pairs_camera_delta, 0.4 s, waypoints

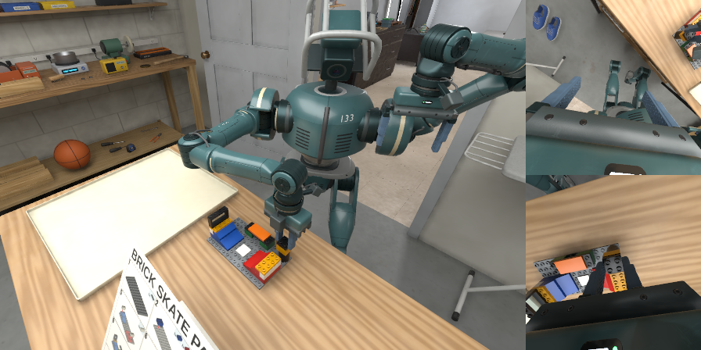R 59 170 679, 1 80 60, 72 42 -56, 31. L 336 -75 604, 1 80 60, -97 -15 20, 110. Base. Camera 626, 0 -80 -60

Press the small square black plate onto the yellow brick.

R: position x=+0 y=+1 z=-1 rotation rx=+0.0 ry=+0.0 rz=+0.1 grip=-31 | base forward=+0 left=+0 turn_left=+0.0
